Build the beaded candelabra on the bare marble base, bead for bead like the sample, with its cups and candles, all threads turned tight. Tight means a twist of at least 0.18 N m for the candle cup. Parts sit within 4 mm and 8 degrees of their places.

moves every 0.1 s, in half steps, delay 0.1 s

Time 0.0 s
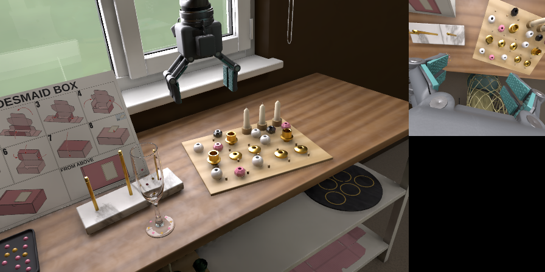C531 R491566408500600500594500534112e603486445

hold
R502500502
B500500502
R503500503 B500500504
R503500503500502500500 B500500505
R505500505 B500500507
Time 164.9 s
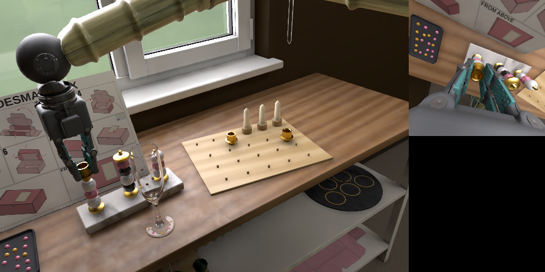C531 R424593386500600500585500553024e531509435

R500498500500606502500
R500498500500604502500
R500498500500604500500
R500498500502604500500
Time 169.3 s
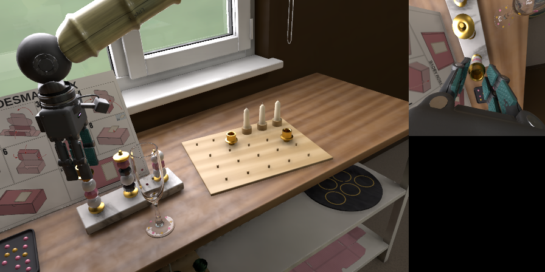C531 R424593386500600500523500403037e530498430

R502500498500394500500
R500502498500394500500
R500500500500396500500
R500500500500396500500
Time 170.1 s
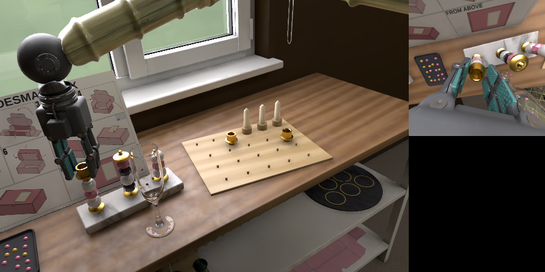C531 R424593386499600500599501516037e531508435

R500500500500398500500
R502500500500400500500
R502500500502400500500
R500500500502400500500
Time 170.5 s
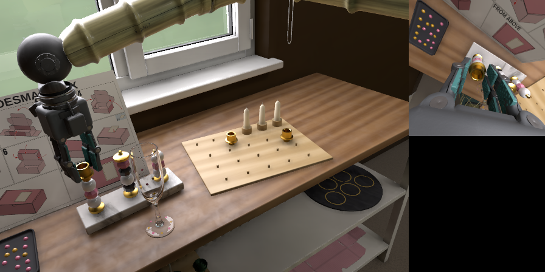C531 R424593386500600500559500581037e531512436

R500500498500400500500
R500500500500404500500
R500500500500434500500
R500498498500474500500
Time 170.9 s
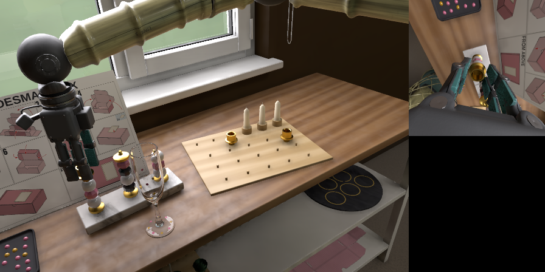C531 R424593386500600500491500600037e531516437

hold
R500500500500500500474
hold
hold
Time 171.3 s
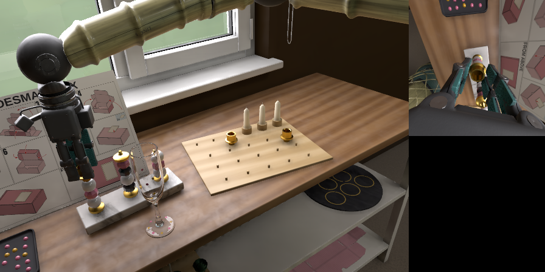C531 R424593387500600500486500599025e531516437

hold
R502500498500502500500
R502500498500534500500
R502500498500574500500
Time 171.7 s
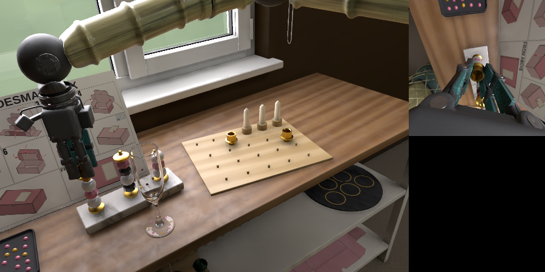C531 R424593387499600500490500599024e531516437

R502500498500596500500
R502500498500600500500
R502500498500602500500
R502500498500602500500e498476492
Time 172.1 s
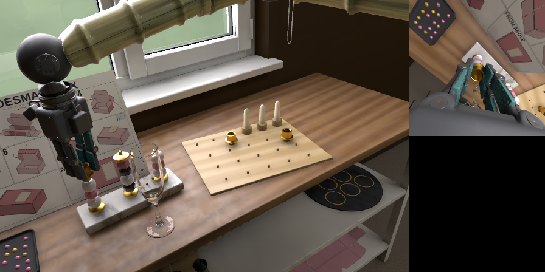C531 R424593386500600500556500583024e531513436

R502500498500602500500
R502500498500604500500
R502500498500606500500
R502500498500606500500
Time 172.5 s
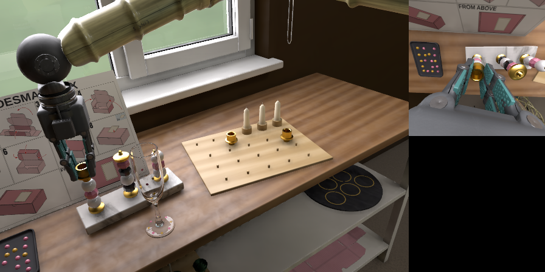C531 R424593386500600500600500510024e531508434

R502500498500608500500
R502500498500608500500
R502500498500606500500
R502500500500606500500
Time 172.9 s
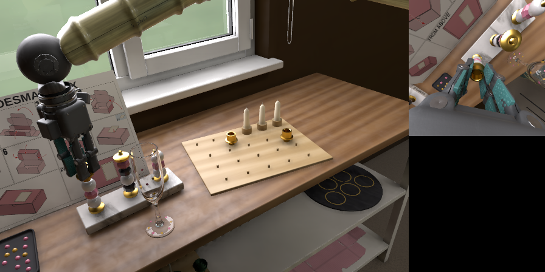C531 R424593386500600500577500436024e530503432

R502500500500608500500
R502500500500606500500e496468482
R502498498500606500500
R502498498500608500500
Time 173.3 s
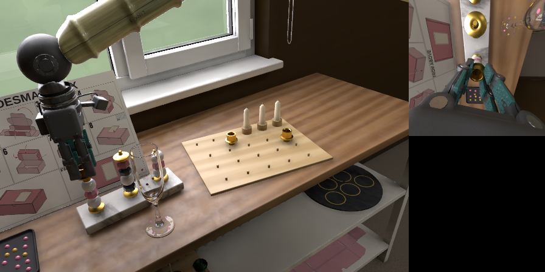C531 R424593386500600500517500401024e530499430

R500498500500606500500
R500498500500606500500
R500498500502606500500
R500498500502604500500
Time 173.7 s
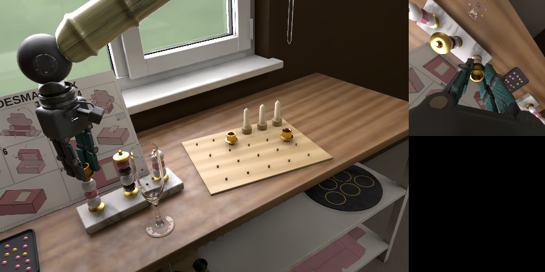C531 R424593386500600500433500426024e529491424

R500498500500604500500e495462468
R500498500500604500500
R500498500502604500500
R500498500502606500500
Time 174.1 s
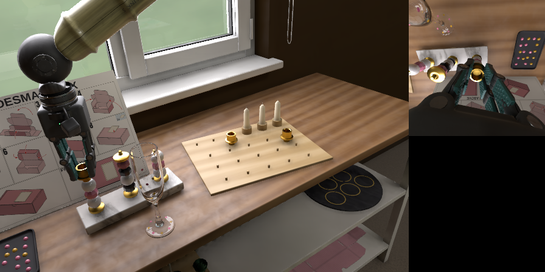C531 R424593386500600499401500486024e528485420

R500498500502606500500
R500498500502606500500
R500496500502580500500
R500496500502538500500
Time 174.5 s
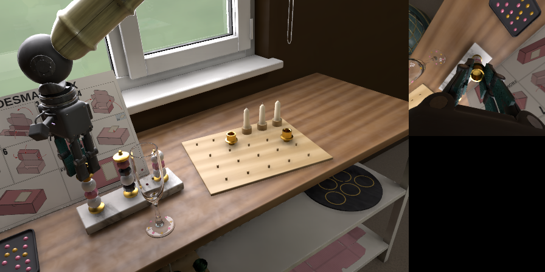C531 R424593386500600500419500559024e526478412

hold
hold
R500496500500500500513
hold
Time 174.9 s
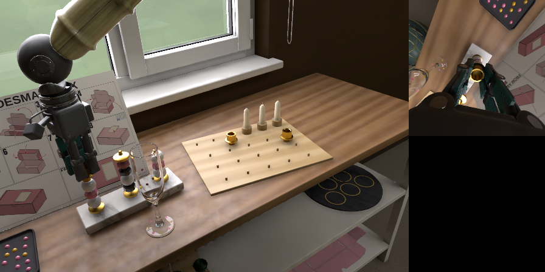C531 R424593386500600500425500567024e526476410

R500498500
hold
R500502500502492500500
R500500500502456500500
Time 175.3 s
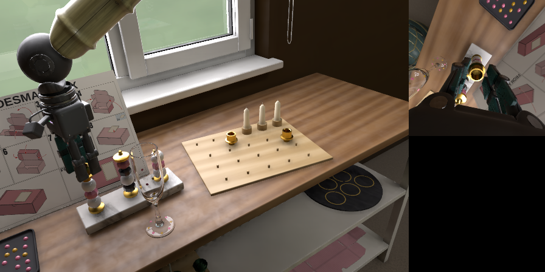C531 R424593386500600500424500565037e526476410

R502500498500416500500e505524532
R500500502500398498500
R500500502500396500500
R500502498500396500500
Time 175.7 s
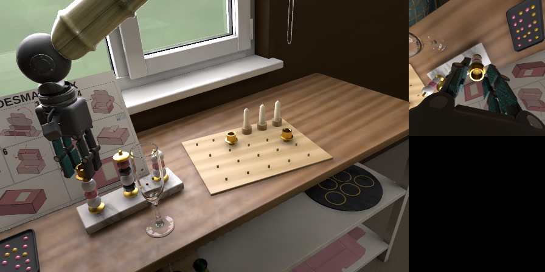C531 R424593386500600500401500510037e527481415

R502500498500394500500
R500500500500396500500
R500502502500396500500e505526523
R500502498500396498500
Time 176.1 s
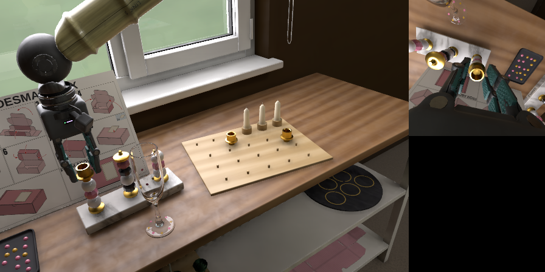C531 R424593386500600500423500436037e528489423

R502500498500396500500
R500500500500396500500
R500500500500394500500
R500500498500396500500
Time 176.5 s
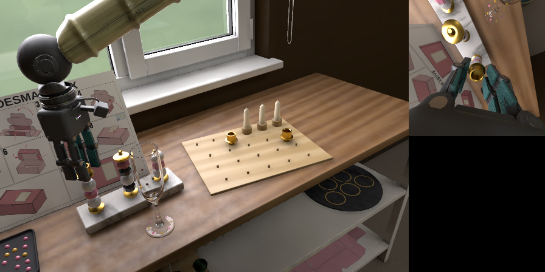C531 R424593386500600500503500400037e529497429

R502500498500396500500
R502500500500394500500
R500502500500396500500
R500500500500396500500
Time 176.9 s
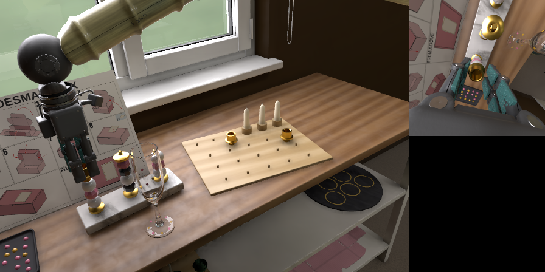C531 R424593386499600500566500425037e530501432

R500500500500396498500
R500500500500396500500
R500500498500394500500
R500500498500394500500
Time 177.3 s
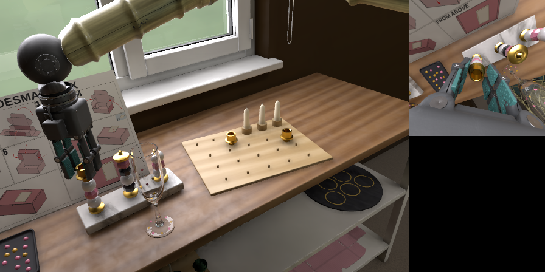C531 R424593386500600500600500494037e531507434

R500500498500396500500
R500500500500398500500
R500500500500398500500
R500500500500400500500
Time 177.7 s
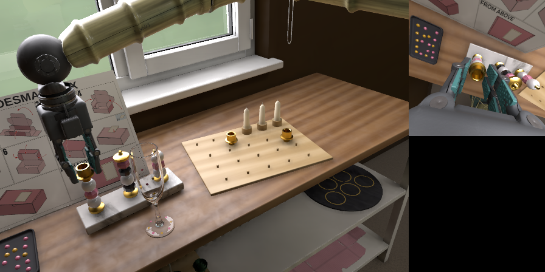C531 R424593386500600500574500567037e531512436

R502500500500400500500
R502500500500400500500
R500500500500402500500
R500500498500432500500
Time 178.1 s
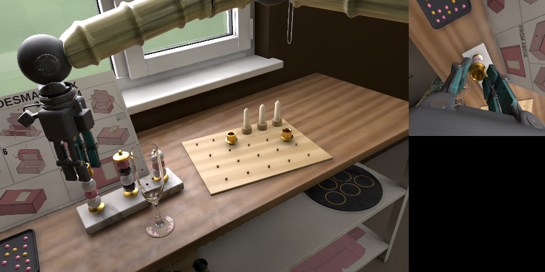C531 R424593386500600500508500600037e531515437

R500500498500472500500
hold
R500500500500500500474
hold
